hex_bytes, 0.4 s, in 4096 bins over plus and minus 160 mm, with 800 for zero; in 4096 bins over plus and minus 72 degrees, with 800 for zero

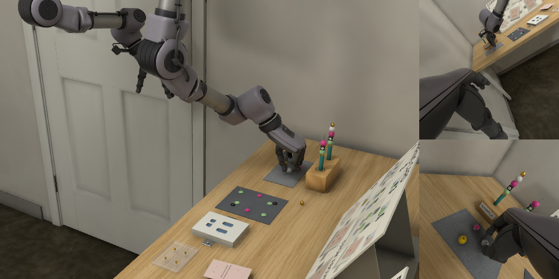R 231 675 1254, 0 100 0, 97 0 -24, 2, tips 15 34 124, 21 58 125, 5 44 66, -12 41 58, -27 37 54. L -177 563 1566, 0 100 0, -94 0 35, 96, tips 15 12 123, 26 -105 124, 5 -106 125, -16 -106 122, -40 -102 103. Base. Camera 699, 0 42 91, 100 -1 0

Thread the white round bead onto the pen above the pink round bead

7B58A6460800800800FFF8008008007F37F48008008007E97FE80C7F57FD8167EA800800800800800800000800800800800800800800800800800800800800800800800800800
